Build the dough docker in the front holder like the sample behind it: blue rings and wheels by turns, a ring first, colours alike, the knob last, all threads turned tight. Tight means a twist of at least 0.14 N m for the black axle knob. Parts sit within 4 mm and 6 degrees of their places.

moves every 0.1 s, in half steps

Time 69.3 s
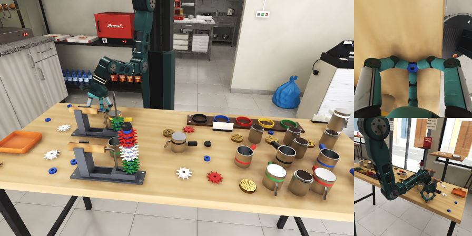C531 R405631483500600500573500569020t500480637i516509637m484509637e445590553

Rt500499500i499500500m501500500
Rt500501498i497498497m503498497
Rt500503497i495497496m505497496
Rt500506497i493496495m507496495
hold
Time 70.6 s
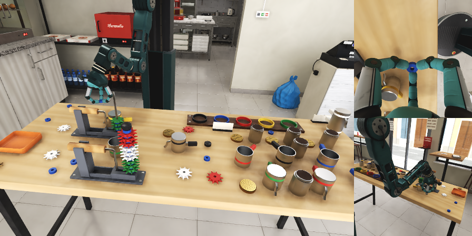C531 R410614478500600499573500569018t500481636i515508636m485508636e444587545

R553410441
R554416436502498500500
R556420434502498500500
R557422430
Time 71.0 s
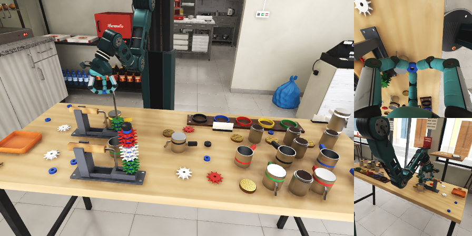C531 R421596465500600500571500570018t500481636i515508636m485508636e445579528

R557426426500498498500
R554428420
R552434417500500500500
R551440413500502500500
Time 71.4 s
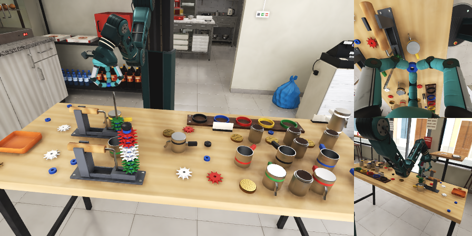C531 R432582449500600500571500570018t500481636i515508636m485508636e449567512

R546450409
R541462414498504500500
R529474430
R518484453
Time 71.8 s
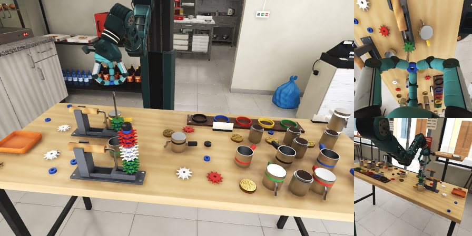C531 R441573432500600501572500569018t500481636i515508636m485508636e454551500

R507492477
hold
hold
hold
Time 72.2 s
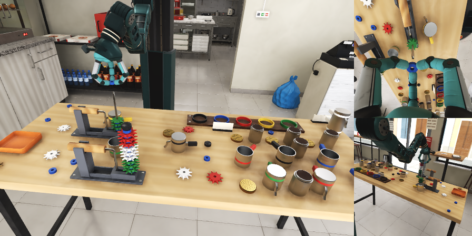C531 R442572429500600500573500569018t500481636i515508636m485508636e455549498

hold
R500520500
R500538502500502500500
R500544502
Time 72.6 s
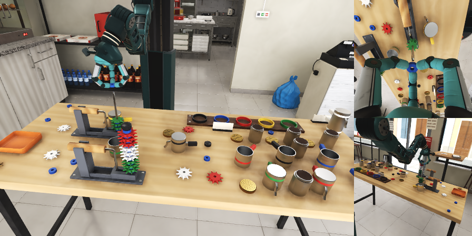C531 R442576430500600500573500569018t500481636i515508636m485508636e455551499

R500538502
R500534500
R500536500
R500546500
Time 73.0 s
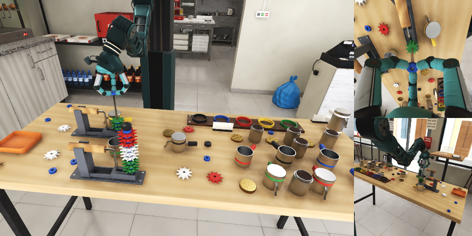C531 R442584430500600500573500568018t500481636i515508636m485508636e455554502

R498562502
R498574502
R500572500
R500556500
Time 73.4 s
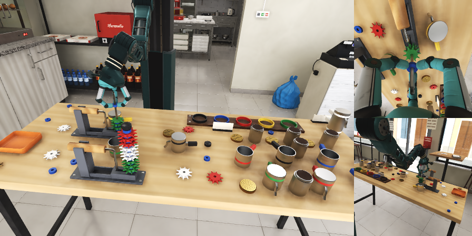C531 R441597430500600500573500568018t500481636i515508636m485508636e455559505

R500538500
R500518500
R500506500
hold
hold
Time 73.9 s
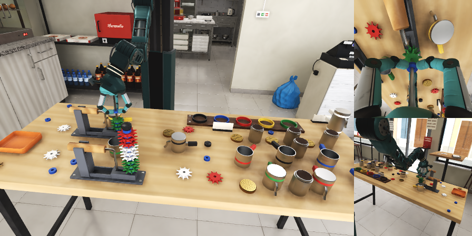C531 R441603430500600500573500568018t500481636i515508636m485508636e455560506

Rt500502499i497498499m503498498
Rt500499500i499500500m501500500
R500498500i501500500m499500500
Rt500498500i501501500m498501500
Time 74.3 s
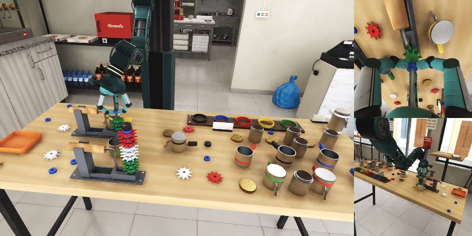C531 R441602430500600500573500568020t500480636i515509636m485509636e455560506

Ri502501499
Rt500497500i503501500m497501500
Rt500492500i508505500m492505500
Rt500488503i512507502m488507502
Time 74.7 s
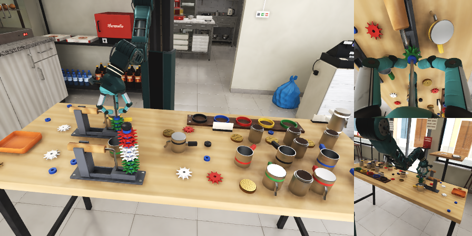C531 R441602430500600500573500568028t500476636i519511636m481511636e455560506

Rt500491502
Rt500495501
hold
hold
hold
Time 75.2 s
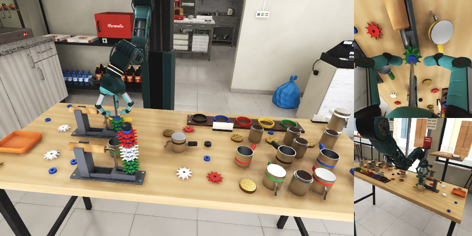C531 R441602430500600500573500568049t500467638i529516638m471516638e455560506

R500498500
R500488500
R500472500
R500448500
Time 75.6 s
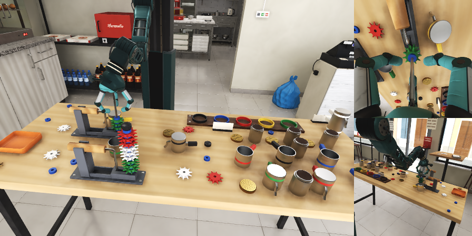C531 R441599430500600500573500568049t500467638i529517638m471517638e455560506

R500422500
R500408500
R500408500
R510418503502496500500
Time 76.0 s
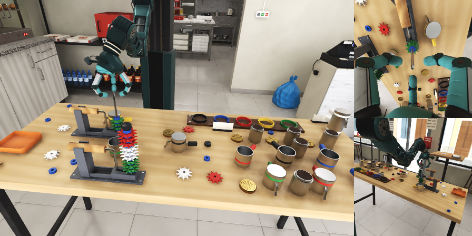C531 R442581430500600500573500568049t500467638i529517638m471517638e455554501

R527428505502488500500
R553442507500480500500
R580448512500472500500
R601460513500468500500
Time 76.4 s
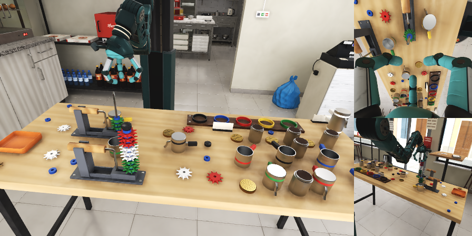C531 R454569432500600500561500579049t500467638i529517638m471517638e459550499

R608472512500466500500
R610486512502466500500
R610496510502466500500
R610506508500466500500
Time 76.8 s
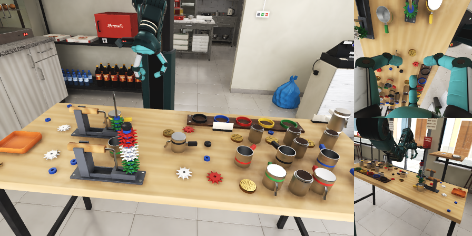C531 R476566434499600500541500591049t500467638i529517638m471517638e471549500

R610512508500466498500
R614514509500466498500
R612512507500468498500
R612510507500466500500
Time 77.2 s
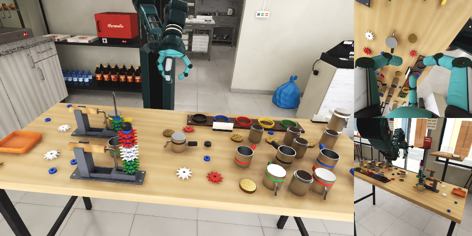C531 R500569435500600500518500598049t500467638i529517638m471517638e481548503

R612504505500466500500
R610500506500466498500
R604496506500466498500
R588494507500470498500
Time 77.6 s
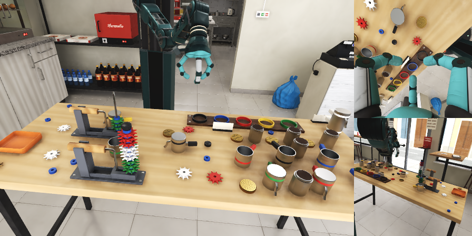C531 R522569437500600501493499600049t500467638i529517638m471517638e491543505

R567492503498478498500
R538494501498488500500
R516498502500494500500
hold
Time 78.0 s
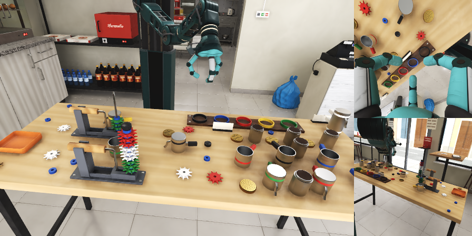C531 R529568437499600500485500599049t500467638i529517638m471517638e496539505

hold
hold
hold
hold
B506500499
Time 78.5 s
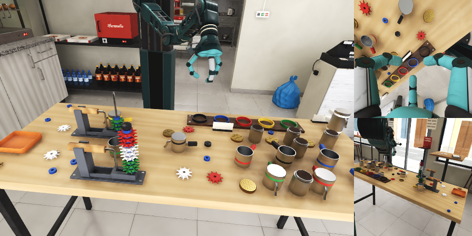C531 R529568437500600500485500599049t500467638i529517638m471517638e496539505

B517500498
B531500497
B543500496
B553500495
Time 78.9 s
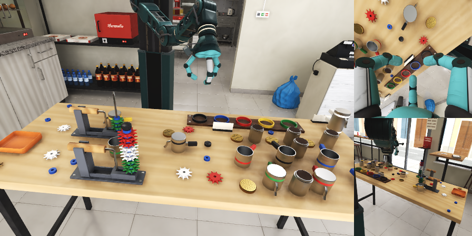C531 R525567427500600500486500599049t500467638i529517638m471517638e492539495

B561500494
B566499493
B568499492
B567499494
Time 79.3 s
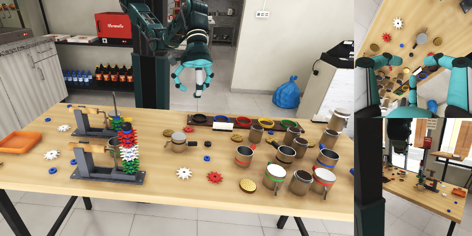C531 R513568400500600500488500599049t500467638i529517638m471517638e482539469

B564500496
B559500496
B551500495
B541500495
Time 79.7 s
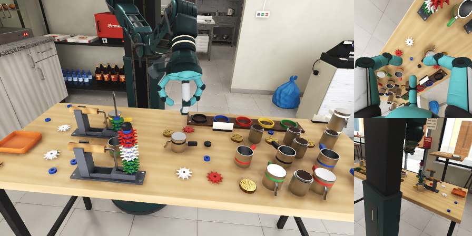C531 R504568375500600500489500599049t500467638i529517638m471517638e473539445

B529500496
B516500498
hold
hold
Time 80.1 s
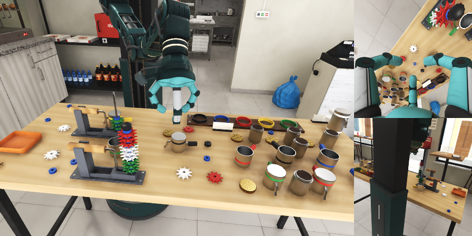C531 R499568367500600501490499599049t500467638i529517638m471517638e470539437

hold
hold
hold
hold
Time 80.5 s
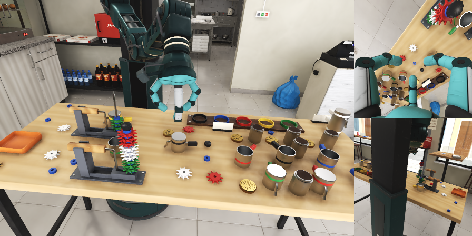C531 R500568368500600500490500599049t500467638i529517638m471517638e470539438

hold
hold
hold
hold
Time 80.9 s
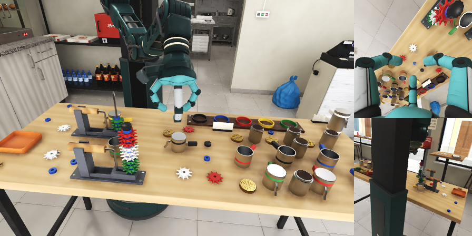C531 R500568368500600500490500599049t500467638i529517638m471517638e470539438

R502518502
R509540504500498500500
R516570509500496500500
R523592512500496500500
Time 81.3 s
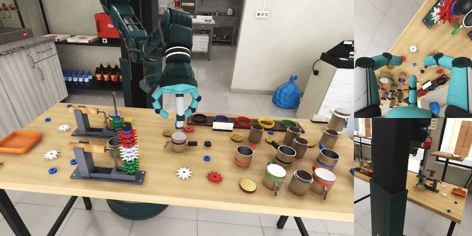C531 R502575369500600500488500599049t500467638i529517638m471517638e470543440

R525608514500494500500
R525612514500494500500
R523610514500494498500
R523602514
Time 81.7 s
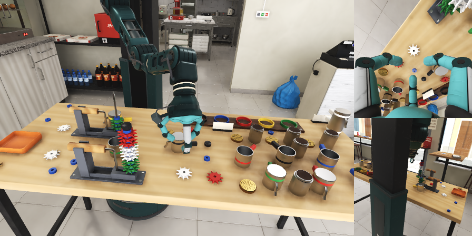C531 R507598372500600501485499599049t500467638i529517638m471517638e470551445

R518580511498496500500
R512554508
R507528503
R502510502500500498500
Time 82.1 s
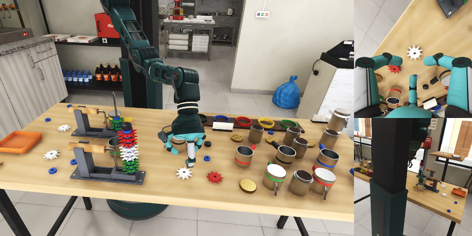C531 R509610374499600500483500599049t500467638i529517638m471517638e471553447

hold
hold
hold
hold
R500504500
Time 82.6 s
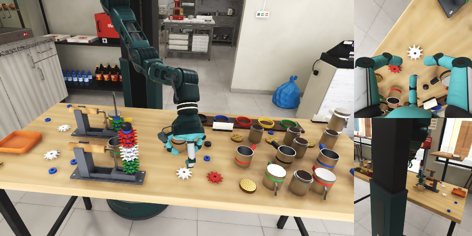C531 R510610373500600500483500599049t500467638i529517638m471517638e471553447

R500518500e500516500
R500534500e500532500
R498548500e500542500
R500548498e500540500
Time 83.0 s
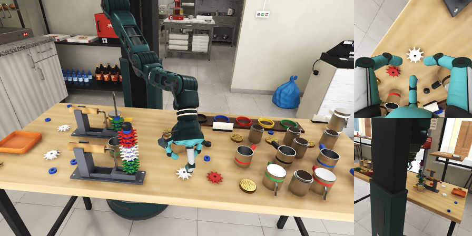C531 R510616373500600500483500598049t500467638i529517638m471517638e471559447

R500544500e500540500
R500530500e500540500
Re500528500
hold
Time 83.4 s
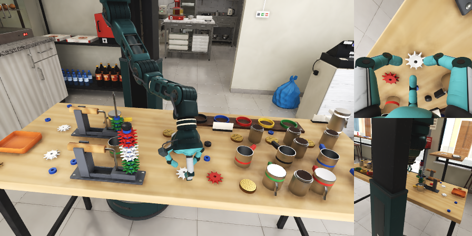C531 R509623373500600500483500599049t500467638i529517638m471517638e471566447

R500498500
hold
hold
R500514500
